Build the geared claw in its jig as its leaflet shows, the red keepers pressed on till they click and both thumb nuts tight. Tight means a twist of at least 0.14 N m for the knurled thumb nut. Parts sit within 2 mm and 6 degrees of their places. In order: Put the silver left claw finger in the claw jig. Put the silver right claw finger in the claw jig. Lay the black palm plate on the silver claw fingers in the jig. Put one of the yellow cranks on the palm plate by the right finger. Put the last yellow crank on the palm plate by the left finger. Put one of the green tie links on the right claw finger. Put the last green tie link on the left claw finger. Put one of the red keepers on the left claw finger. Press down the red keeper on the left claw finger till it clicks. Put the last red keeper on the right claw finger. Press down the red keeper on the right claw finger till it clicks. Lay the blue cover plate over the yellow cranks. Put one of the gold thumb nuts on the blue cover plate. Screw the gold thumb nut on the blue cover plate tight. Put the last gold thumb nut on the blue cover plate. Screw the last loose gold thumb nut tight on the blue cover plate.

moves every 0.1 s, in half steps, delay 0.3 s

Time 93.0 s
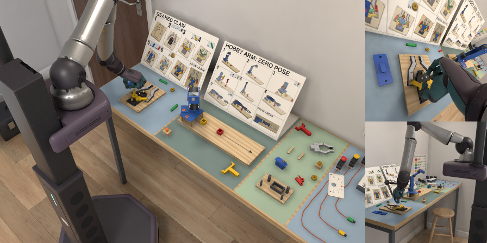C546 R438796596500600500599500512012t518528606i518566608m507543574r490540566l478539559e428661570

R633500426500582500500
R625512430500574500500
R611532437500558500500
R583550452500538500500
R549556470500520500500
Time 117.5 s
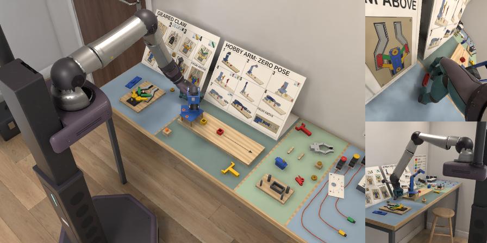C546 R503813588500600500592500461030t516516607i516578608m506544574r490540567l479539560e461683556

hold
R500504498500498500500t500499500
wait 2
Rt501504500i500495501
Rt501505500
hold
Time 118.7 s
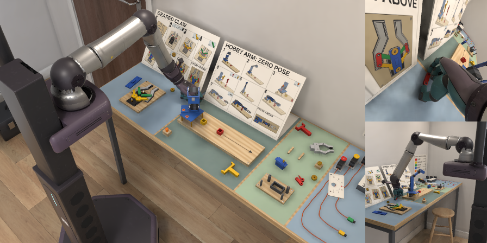C546 R504813588500600500592500461023t516521607i516574607m506544574r490540567l479539560e461684557

hold
Rt500504500i500496500m500500497r500500497l501500497
Rm500500497r500500497l500500497
Rm500500497
Rm500500497r500500497l500500498
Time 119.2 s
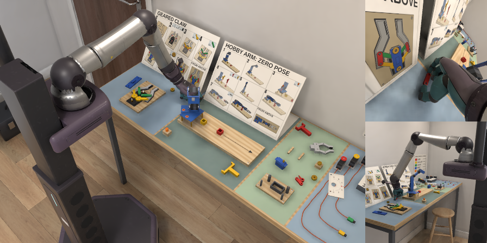C546 R504813588500600500592500462023t516521606i517573607m506544571r490540564l479539557e461684557

hold
Rt500504499i500496500m500500497r500501497l500501498
R500496498
R500490498
R499480496
R499472496t500502499i500497499m500501500r500501500l500501500
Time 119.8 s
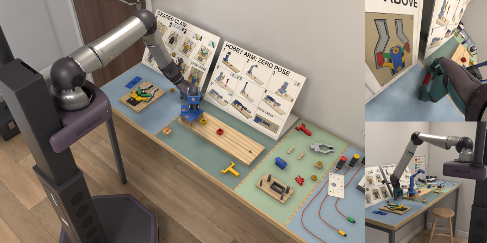C546 R504813588500600500592500462022t516521606i517573607m506544567r490540559l479539554e461684557

R499462496m500500501r500501501l500501501
R500460498m500500502
R500468498r500500502
Rm500500502l501499501
R500494498
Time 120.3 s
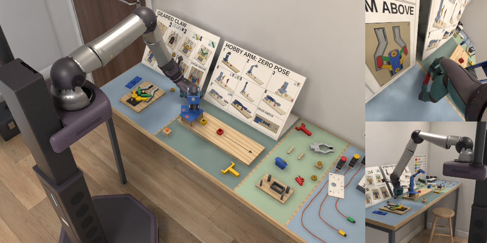C546 R503809588500600500592500462022t516521606i517573608m506544565r490542558l478541553e461680557

hold
hold
R492470500
R478444503
R436434515
R391448527
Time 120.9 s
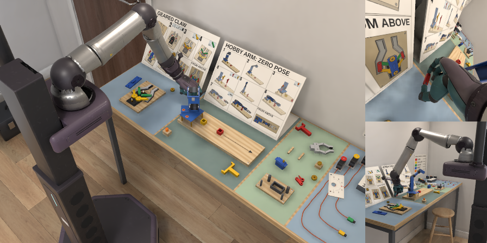C546 R503805588500600500592500462022t516522606i517573608m506544568r490542560l479540554e461677556

R356470535
R345486540500498500500
R345496538500486500500t501502500
R350498537500470500500i501496499m500500499e423486547
R366498533500440500500i500497499
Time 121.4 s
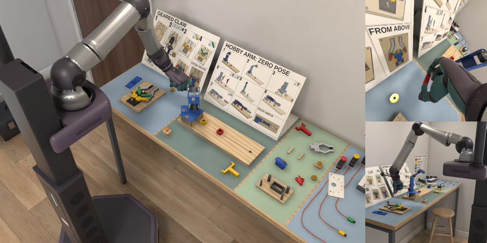C546 R488795592500600500592500462022t516522606i517573608m506544568r490542560l479540554e454666558

R384500529500416500500t500502500
R399500525500398500500m500500501
R405502524500392502500
R405510522500402502500
R408520521500416502500
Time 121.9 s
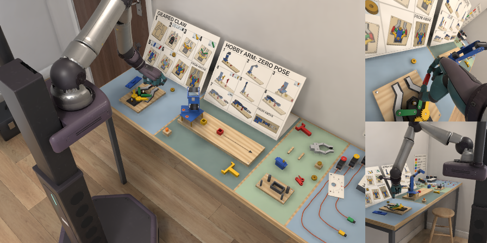C546 R458795599501600500599499490022t517521607i517572608m506544567r490542560l479540554e438662567

R429534514500446500500t500503499i501497499m500500499
R459540510500472500500t500504499i501496499r499500499l500501499
R484532502t500505499m500500498r499500498
Rt499503500
Ri500497499r500500499
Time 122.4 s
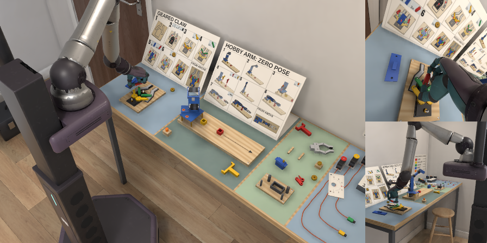C546 R438798604500600500584500554022t517521607i517572608m506544568r490542560l479540554e429661570

Rm500500501r500500501l500500501
Rt500503499
R500498498500498500500t501503499
R498500500500494500500
R499502502500488500500
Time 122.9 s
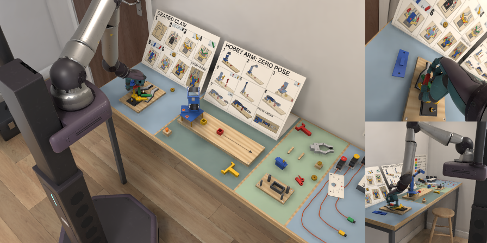C546 R436802604500600500582500557022t516521607i517572608m506544566r490542559l478541553e428665572

R499504502
R500506500
hold
hold
hold
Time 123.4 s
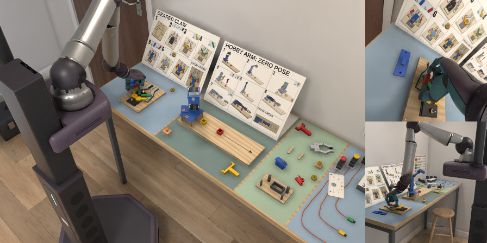C546 R436803605500600499579500561022t517521607i517572608m506544567r490542560l478541554e429665572

R500500498502498500500
R499502496502496500500
R499504496
R501506496
R501508498
R501510498
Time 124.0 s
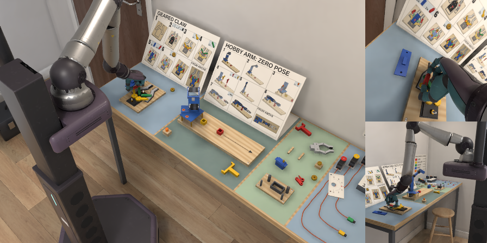C546 R436803605500600500578500562022t517521607i517572608m506544567r490542560l478541554e429666572

hold
hold
hold
hold
Rt500501500i500498500
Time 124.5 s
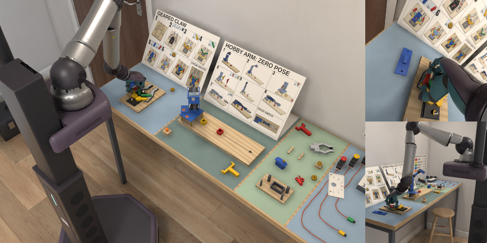C546 R436805605500600500578500563022t517521607i517572608m506544567r490542560l478541554e430668572

Rt500500499i500499500
Rt500498500i500502500
Rt499496500i500504499
hold
Ri500503500m500500501r500500501
Rm500500504r500499503l501499502
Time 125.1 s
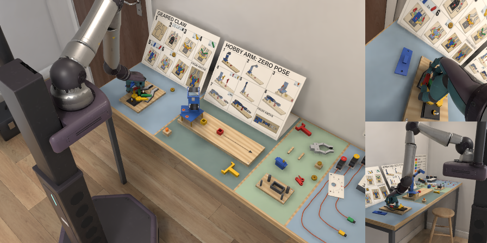C546 R436805605500600500578500563023t517520606i516573608m506544567r490542560l478541554e430668572

Rm500500505r500498503l501498503
Rm500500505r500498503l500499504
Rr500500502l500499502
Rr500500502l500500502
R500494498m500500501
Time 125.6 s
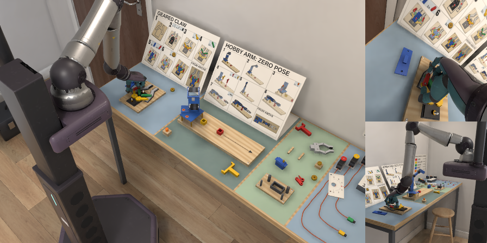C546 R436805605500600500578500563029t516517607i517577608m506544571r490540562l479540556e430668572

R500486498r500500502
R500476498
R499476496
hold
hold
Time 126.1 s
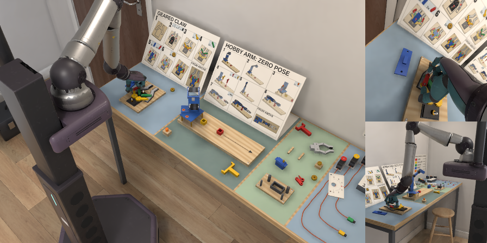C546 R436804605500600500578500563029t516517607i517577608m506544574r490540566l478539559e429667572

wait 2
R503498497t501506500i500495500
R505498497
Ri500495500
R503498495i500495500
Ri501495500
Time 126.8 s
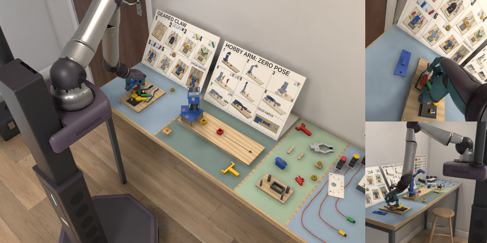C546 R436802605500600500578500563027t516518607i517576608m506544574r490540566l478539559e429665571

R501500496t500499500i501495500
R501504498t499496500i500495500
R501508498i500495500
R500512498i500495500
R500512498i501495500
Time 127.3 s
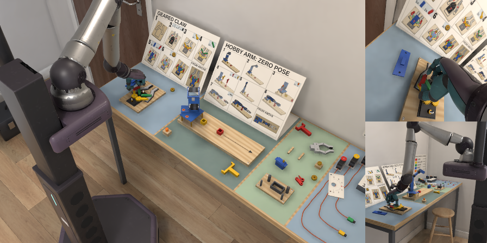C546 R436802605500600500578500563018t517523607i517568608m506544574r490540566l478539559e430664571

R500510498i501495500
R500510498i501495500
R499512496i500495500
R499512496i500496501
R499512494i500496501
